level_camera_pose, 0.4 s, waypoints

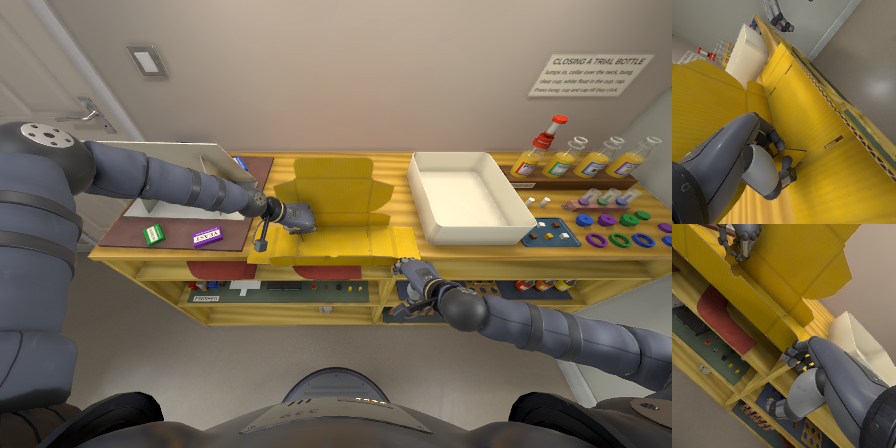R 181 590 257, -3 99 12, -20 -12 97, 64, tips 15 7 124, 21 86 125, 4 86 125, -12 87 122, -28 89 109. L -101 589 437, -2 95 31, -100 0 -8, 0, tips 20 -33 108, 20 -47 104, 7 -45 63, -10 -43 56, -22 -41 51. Base. Head 0 52. Camera 1460, 0 78 62, 100 0 0
R545647314497599512480488597064t500500500i500500500m500500500r500500500l500500500 L475647359498595531400500492000t500500500i500500500m500500500r500500500l500500500 B500500500 E500500

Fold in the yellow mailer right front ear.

R545648315498599512479488597064l500501499 L474651359498595531400500493000t500483487i504517488
